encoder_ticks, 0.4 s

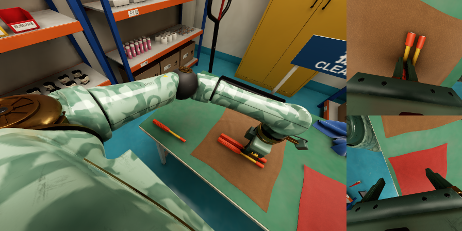R joints 99 73 -77 133 137 -121 11, 382 -301 952, 0 0 -100, 100 1 0, 110. L joints 90 -1 -91 77 111 -104 22, 484 -70 817, 0 -1 -100, -100 -1 0, 9. Torso joints 240. Base. Head 40 53. Camera 166 47 1266, 47 39 -80, 64 -77 0
3169,2881,1176,3560,3612,668,2174,110,3068,2037,1012,2925,3309,865,2297,9,240,0,0,2048,2500,2648

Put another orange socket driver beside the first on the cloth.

3169,2881,1176,3560,3612,668,2174,110,3067,2037,1011,2924,3306,867,2296,19,240,0,0,2048,2500,2648
